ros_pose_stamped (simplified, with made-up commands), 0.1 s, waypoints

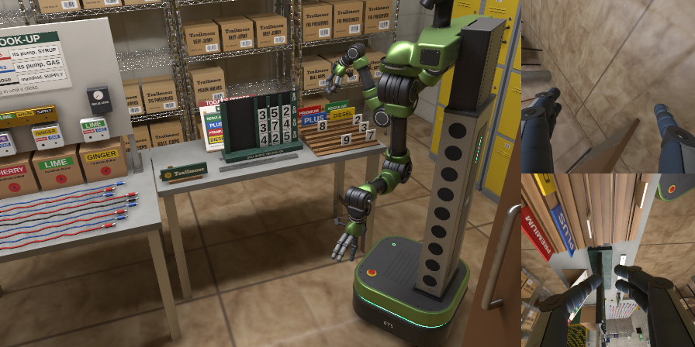R 597 -178 1030, 22 42 -88, -87 50 2, 18, tips 0 -18 146, 12 17 147, -12 17 147. L 86 562 694, 1 59 -81, -2 -81 -59, 126, tips 0 75 145, 12 -74 147, -12 -74 147. Base. Camera -478 1674 1760, 56 -66 -49, -78 -62 -6
right_pose: {position: {x: 0.5972, y: -0.1781, z: 1.0304}, orientation: {x: -0.482, y: 0.842, z: 0.130, w: 0.206}}
right_gripper: {position: 0.0180}
right_thumb: {thumb_x: 0.0000, thumb_y: -0.0180, thumb_z: 0.1457}
right_index: {index_x: 0.0115, index_y: 0.0171, index_z: 0.1472}
right_middle: {middle_x: -0.0115, middle_y: 0.0171, middle_z: 0.1467}
left_pose: {position: {x: 0.0859, y: 0.5619, z: 0.6936}, orientation: {x: -0.951, y: 0.010, z: -0.005, w: 0.309}}
left_gripper: {position: 0.1261}
left_thumb: {thumb_x: 0.0000, thumb_y: 0.0752, thumb_z: 0.1454}
left_index: {index_x: 0.0115, index_y: -0.0741, index_z: 0.1465}
left_middle: {middle_x: -0.0115, middle_y: -0.0741, middle_z: 0.1465}
base: {forward: 0.0000, left: 0.0000, turn_left: 0.000}

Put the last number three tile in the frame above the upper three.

right_pose: {position: {x: 0.5331, y: -0.2421, z: 0.9604}, orientation: {x: -0.458, y: 0.861, z: 0.117, w: 0.189}}
right_gripper: {position: 0.0179}
right_thumb: {thumb_x: 0.0000, thumb_y: -0.0181, thumb_z: 0.1456}
right_index: {index_x: 0.0115, index_y: 0.0178, index_z: 0.1472}
right_middle: {middle_x: -0.0115, middle_y: 0.0172, middle_z: 0.1466}
left_pose: {position: {x: 0.0856, y: 0.5624, z: 0.6938}, orientation: {x: -0.951, y: 0.010, z: -0.004, w: 0.309}}
base: {forward: -0.0001, left: -0.0004, turn_left: 0.001}
